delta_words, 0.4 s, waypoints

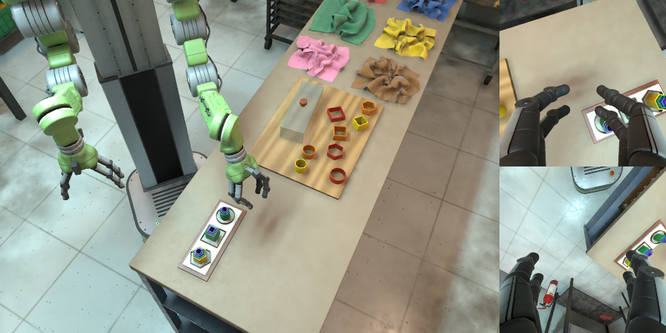R -446 964 625, 4 99 -11, 97 -2 22, 126, tips 18 -74 147, 18 74 147, -18 74 147, -18 -74 147. L -12 1092 657, 29 90 -33, -76 1 -65, 39, tips 18 28 147, 18 -28 146, -18 -28 147, -18 28 147. Base. Camera 1237, -2 82 58, 100 2 0

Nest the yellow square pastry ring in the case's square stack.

R right 5 away 1 tipaway 0i500500500m500500500 L right 4 down 2 away 1 open 1t500500499i500500500m500500500r500500500 B501502500
